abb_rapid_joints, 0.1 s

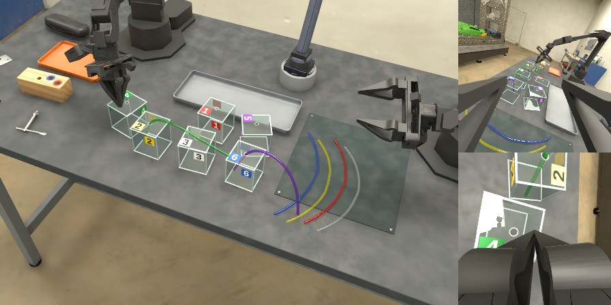R joints 21 -1 122 16 34 88, 419 -298 92, 34 30 -89, 91 13 39, 0. L joints 14 -23 152 108 62 64, 289 235 223, 31 -95 -8, -90 -32 28, 66. Camera 1035 320 826, -61 -31 -73, -49 87 3
T_ROB_R: MoveAbsJ [20.9,-1.1,122.3,16.3,34.5,88.4], vmax, fine, tool0;
T_ROB_R: g_MoveTo 0.0;
T_ROB_L: MoveAbsJ [14.2,-23.1,152.0,108.1,62.3,64.2], vmax, fine, tool0;
T_ROB_L: g_MoveTo 66.0;

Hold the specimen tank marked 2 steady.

T_ROB_R: MoveAbsJ [22.6,-3.4,125.1,15.3,33.8,90.4], vmax, fine, tool0;
